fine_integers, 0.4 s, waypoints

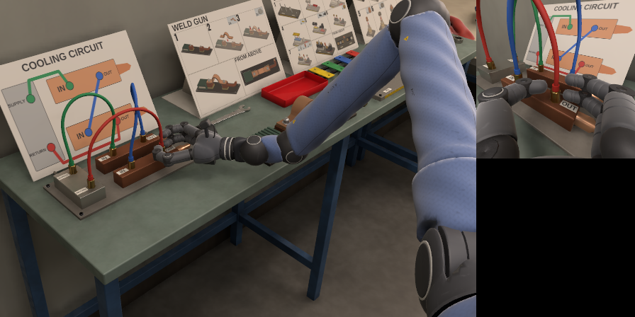R 674 -847 71, 98 -13 -12, -13 -99 2, 27, tips 0 -26 159, 15 24 160, -15 24 160. Base. Camera 362 337 856, 7 -83 -56, -99 -11 5
67367,-84694,7112,22800,-1254,20130,2732,0,-2554,15861,1517,2449,15991,-1517,2407,15992,0,0,0

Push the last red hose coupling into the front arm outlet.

62194,-83996,9574,22806,-1259,20129,3319,0,-3052,15862,1517,2849,15990,-1517,2903,15992,3,-4,-1
